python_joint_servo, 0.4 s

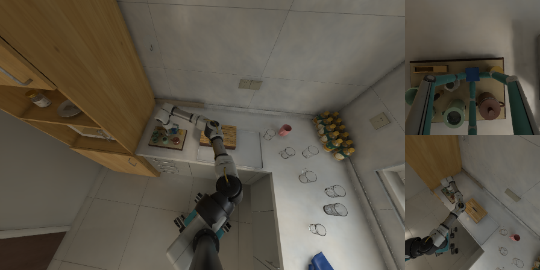R joints 72 41 -67 65 -121 91 17, 681 -337 73, 11 -20 -97, -99 -6 -10, 24, tips 0 -23 198, 21 12 199, -7 4 195. Torso joints 367. Base. Head -46 59. Camera 51 -58 1077, 36 -37 -86, -72 -70 0
arm.servo_j([1.264, 0.716, -1.163, 1.140, -2.109, 1.593, 0.304])
arm.gripper.move(0.024)
arm.move_thumb(0.000, -0.023, 0.198)
arm.move_index(0.021, 0.012, 0.199)
arm.move_middle(-0.007, 0.004, 0.195)
torso.move(0.367)
base.move(0.000, 0.000, 0.000)
head.move(-0.799, 1.026)

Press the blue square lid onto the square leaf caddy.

arm.servo_j([1.268, 0.717, -1.162, 1.143, -2.107, 1.599, 0.304])
arm.gripper.move(0.008)
arm.move_thumb(0.001, -0.006, 0.193)
arm.move_index(0.001, -0.010, 0.189)
arm.move_middle(-0.006, 0.003, 0.194)
